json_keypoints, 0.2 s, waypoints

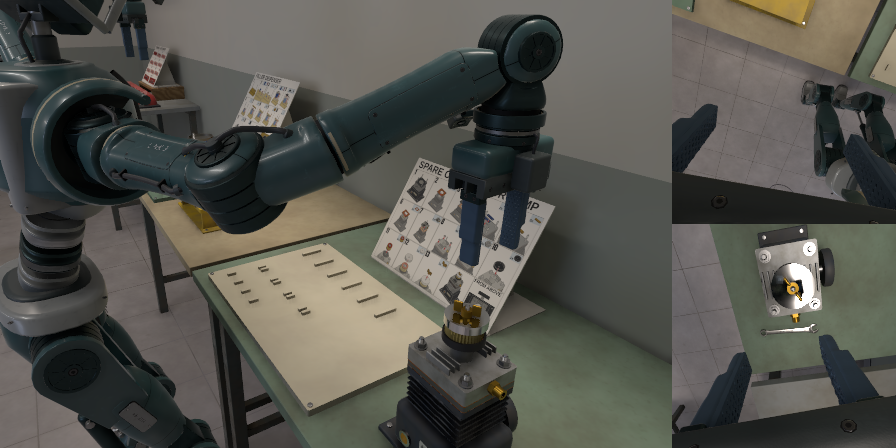R 338 -677 367, 0 0 -100, 100 -3 0, 60. L 283 396 512, 0 0 -100, 0 -100 0, 110. Base. Camera -95 -960 605, 55 73 -40, 80 -60 0
{"right": {"points": [337.9, -677.1, 486.6, 298.4, -676.3, 366.4, 378.1, -678.4, 366.7]}, "left": {"points": [282.4, 395.6, 631.7, 282.8, 330.6, 511.7, 282.6, 460.6, 511.7]}, "base": [0.0, 0.0, 0.000]}

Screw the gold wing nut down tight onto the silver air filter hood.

{"done": true}
